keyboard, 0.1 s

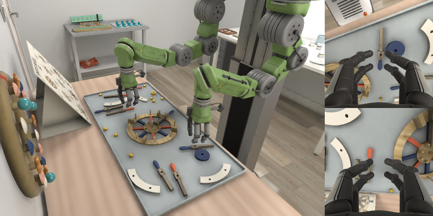R -144 557 924, 0 100 -1, 60 -1 -80, 25, tips 19 -20 147, 18 21 147, -18 21 147, -18 -20 146. L 148 567 694, 0 100 0, 17 0 -98, 27, tips 18 22 147, 18 -21 147, -18 -22 146, -18 21 146. Base. Camera 630, 1 54 84, 100 -3 0

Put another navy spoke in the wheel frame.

L> d1 f2 x1
